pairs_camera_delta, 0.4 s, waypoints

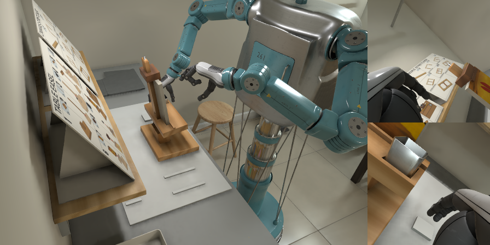R -105 -105 1436, 0 84 55, -94 19 -28, 91, tips 15 -6 124, 22 99 125, 5 100 126. L 25 -112 917, -54 46 70, 68 73 4, 48, tips 15 -4 124, 15 -89 125, 6 -44 74. Camera 895, 5 -80 -60

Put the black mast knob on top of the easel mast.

R: position x=+10 y=+21 z=+47 rotation rx=+3.8 ry=-1.7 rz=+2.9 grip=+1 thumb thumb_x=+0 thumb_y=+0 thumb_z=+0 index index_x=+0 index_y=+0 index_z=+0 middle middle_x=+0 middle_y=+0 middle_z=+0 | L: position x=+0 y=+0 z=+0 grip=-1 thumb thumb_x=+0 thumb_y=+0 thumb_z=+0 index index_x=+1 index_y=+0 index_z=+0 middle middle_x=+0 middle_y=+0 middle_z=+1
